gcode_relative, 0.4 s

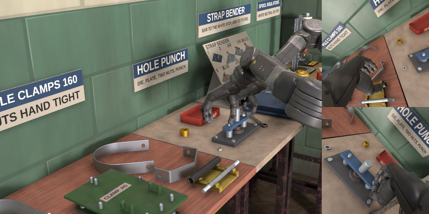R 522 -110 58, 0 -1 -100, 100 1 0, 4, tips 17 32 107, 18 59 108, 6 43 68, -10 40 61, -20 39 55. L 536 189 154, 0 0 -100, -100 0 0, 46, tips 15 -16 125, 21 -77 126, 4 -78 125, -13 -78 122, -27 -80 109. Base. Camera 247 1334 606, 37 -87 -33, -92 -38 -4

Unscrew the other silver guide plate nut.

T1 G91 G1 X0.8 Y0.9 Z0.0 A-0.1 B-0.1 C30.7 S0.0
T1 M100 (thumb) -1.6 -6.1 3.4
T1 M100 (index) -1.1 5.6 3.6
T1 M100 (middle) 0.0 0.1 -1.2
T1 M100 (ring) 0.2 -0.2 -0.4
T1 M100 (little) -0.7 0.1 -1.2
T2 G91 G1 X0.0 Y0.0 Z0.0 A0.0 B0.0 C0.0 S46.2
